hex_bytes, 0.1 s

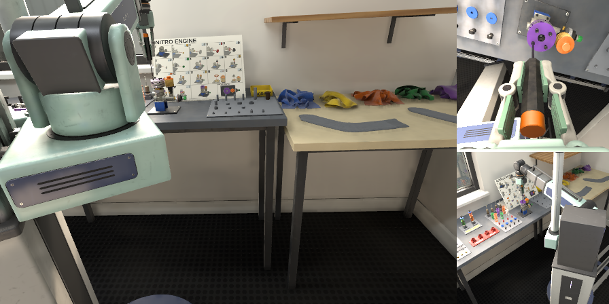R -301 79 1041, 0 100 0, 96 0 28, 17. Base. Camera 1161, -2 44 90, 100 5 0

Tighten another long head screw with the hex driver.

8008007ED8007FF64AFFF800800800
